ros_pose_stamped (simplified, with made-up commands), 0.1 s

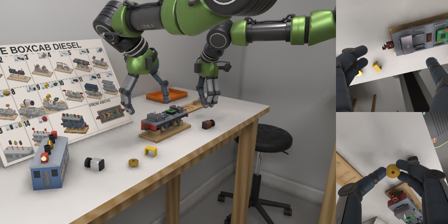R 511 -159 69, -4 3 -100, -87 49 5, 15, tips 0 -17 145, 12 15 146, -12 16 146. L 556 95 112, -3 -7 -100, -34 -94 7, 100, tips 0 68 145, 12 -48 147, -12 -49 147. Base. Camera 26 689 351, 58 -76 -31, -79 -61 2
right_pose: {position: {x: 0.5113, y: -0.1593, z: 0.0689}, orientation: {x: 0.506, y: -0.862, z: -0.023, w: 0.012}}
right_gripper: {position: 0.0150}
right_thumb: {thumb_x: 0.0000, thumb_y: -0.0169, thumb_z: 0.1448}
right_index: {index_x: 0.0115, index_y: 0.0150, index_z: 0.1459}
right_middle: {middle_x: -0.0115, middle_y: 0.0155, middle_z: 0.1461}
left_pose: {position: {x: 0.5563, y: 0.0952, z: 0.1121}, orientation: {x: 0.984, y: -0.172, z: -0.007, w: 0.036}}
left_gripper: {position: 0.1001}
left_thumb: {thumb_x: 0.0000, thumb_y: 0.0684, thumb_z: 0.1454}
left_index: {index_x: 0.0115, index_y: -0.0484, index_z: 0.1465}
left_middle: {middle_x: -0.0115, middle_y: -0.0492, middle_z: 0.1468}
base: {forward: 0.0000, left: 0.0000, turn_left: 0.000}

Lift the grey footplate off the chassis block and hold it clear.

right_pose: {position: {x: 0.4994, y: -0.1922, z: 0.0340}, orientation: {x: 0.444, y: -0.895, z: -0.020, w: 0.015}}
right_gripper: {position: 0.0000}
right_thumb: {thumb_x: 0.0000, thumb_y: -0.0069, thumb_z: 0.1408}
right_index: {index_x: 0.0115, index_y: 0.0080, index_z: 0.1429}
right_middle: {middle_x: -0.0115, middle_y: 0.0075, middle_z: 0.1431}
left_pose: {position: {x: 0.5617, y: 0.0827, z: 0.1161}, orientation: {x: 0.907, y: -0.421, z: -0.007, w: 0.006}}
left_gripper: {position: 0.0884}
left_thumb: {thumb_x: 0.0000, thumb_y: 0.0525, thumb_z: 0.1474}
left_index: {index_x: 0.0115, index_y: -0.0414, index_z: 0.1465}
left_middle: {middle_x: -0.0115, middle_y: -0.0432, middle_z: 0.1468}
base: {forward: -0.0001, left: 0.0000, turn_left: 0.000}
